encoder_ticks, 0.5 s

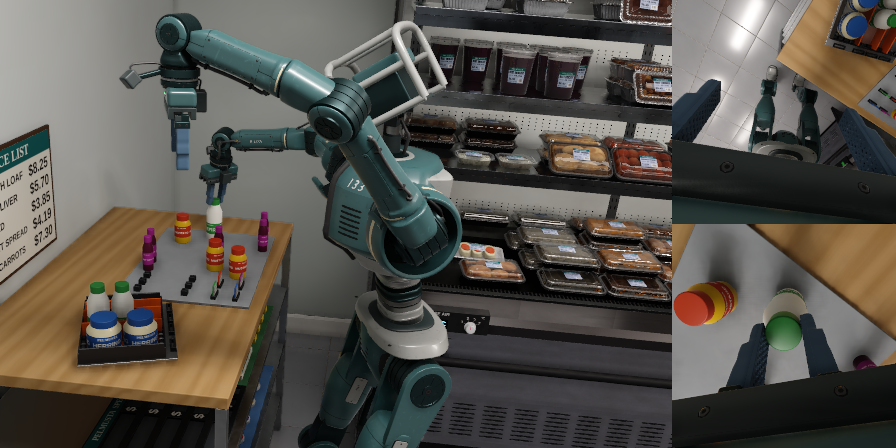R joints 101 97 -108 68 -95 73 -146, 308 -732 138, 10 -17 -98, -88 -48 0, 31. L joints 145 11 -127 55 -35 106 -146, 481 124 520, 0 0 -100, 0 -100 0, 110. Torso joints 473. Base. Camera 573 1338 850, -29 -89 -35, -96 28 7
3199,3147,816,2826,971,2883,392,31,3694,2173,600,2678,1649,3249,384,110,473,0,0,2048

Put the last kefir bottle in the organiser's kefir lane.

3202,3143,871,2933,926,2951,481,27,3693,2172,599,2677,1649,3249,383,110,473,0,0,2048
